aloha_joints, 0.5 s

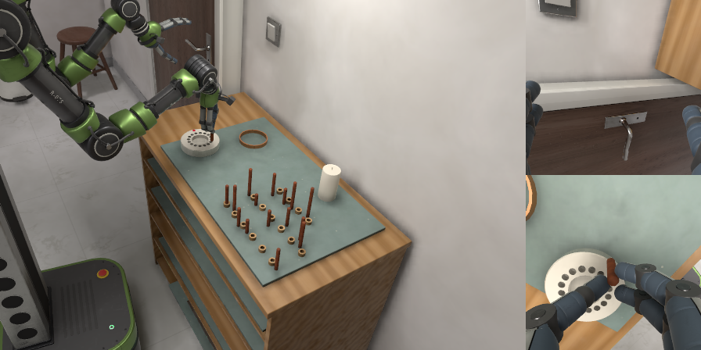R joints -21 20 91 18 -78 150, 590 2 998, -1 -5 -100, -62 -79 5, 4, tips 0 -12 145, 12 10 147, -12 8 146. L joints 12 2 132 0 -106 0, 576 327 1161, 91 19 -38, -37 -8 -93, 126, tips 0 75 145, 12 -74 147, -12 -74 147. Torso joints 731. Base. Camera 229 -1209 1825, 33 70 -63, 92 -37 6
[0.212, 0.038, 2.305, 0.004, -1.853, 0.004, 1.00, 0.000, 0.075, 0.145, 0.012, -0.074, 0.147, -0.012, -0.074, 0.147, -0.363, 0.356, 1.590, 0.311, -1.366, 2.616, 0.03, 0.000, -0.012, 0.145, 0.012, 0.010, 0.147, -0.012, 0.008, 0.146, 0.731, 0.000, 0.000, 0.000]

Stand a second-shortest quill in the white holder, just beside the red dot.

[0.212, 0.037, 2.306, 0.005, -1.853, 0.004, 1.00, 0.000, 0.075, 0.145, 0.012, -0.074, 0.147, -0.012, -0.074, 0.147, -0.569, 0.462, 1.333, 0.198, -1.168, 2.773, 0.01, 0.000, -0.010, 0.145, 0.012, 0.007, 0.146, -0.012, 0.008, 0.146, 0.731, 0.000, 0.000, 0.000]
